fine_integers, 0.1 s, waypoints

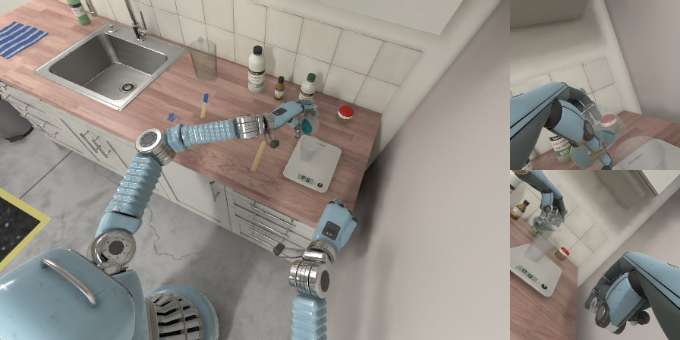R 699 103 129, 34 16 -93, 70 61 37, 0, tips 23 81 82, 19 90 128, 7 69 81, -10 63 72, -21 61 63. L 759 427 140, 47 -16 -87, -83 -42 -37, 65, tips 16 -46 128, 25 -128 127, 6 -128 127, -11 -124 122, -27 -127 107. Camera 382 -69 806, 19 48 -85, 95 -32 3
69895,10297,12903,12093,25934,4336,0,2327,8083,8214,1945,9006,12770,672,6881,8118,-957,6308,7157,-2129,6054,6291,75909,42747,13951,-24288,16089,-7571,6512,1621,-4644,12802,2506,-12795,12731,630,-12816,12715,-1088,-12397,12222,-2734,-12670,10656

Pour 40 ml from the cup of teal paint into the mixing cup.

69909,10237,12864,12103,25926,4331,0,2298,8146,8252,1933,9015,12770,615,6887,8122,-962,6318,7127,-2098,6052,6286,75822,42670,14097,-24342,16076,-7684,5062,1602,-4916,12853,2488,-12377,12748,632,-12605,12668,-1087,-12264,12215,-2733,-12733,10665
